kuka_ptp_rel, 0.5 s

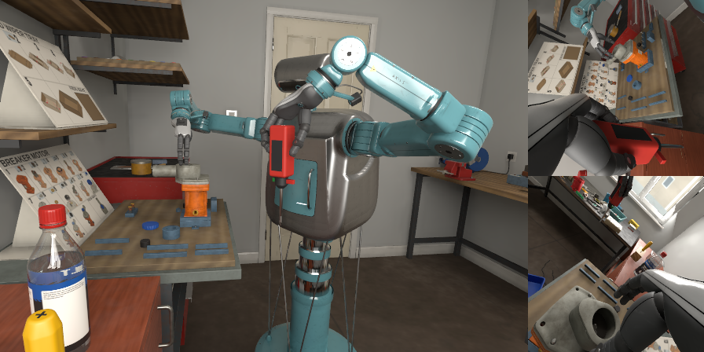R joints 104 65 -77 115 107 -70 -9, 444 -213 241, -2 0 -100, 50 87 -1, 82, tips 15 -2 125, 21 96 126, 4 95 125. L joints 109 69 -67 111 110 -77 -37, 459 270 325, 35 9 -93, -23 97 0, 36, tips 16 -21 124, 22 -72 126, 5 -72 126. Torso joints 296. Base. Camera 916 751 392, -64 -75 -19, -76 64 3

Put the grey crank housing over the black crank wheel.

R: GRIP(96.0)
R: SET_thumb({thumb_x -0.1, thumb_y -7.0, thumb_z -1.0})
R: SET_index({index_x 2.0, index_y 5.7, index_z -0.3})
R: SET_middle({middle_x 1.4, middle_y 7.1, middle_z 0.0})
L: GRIP(21.3)
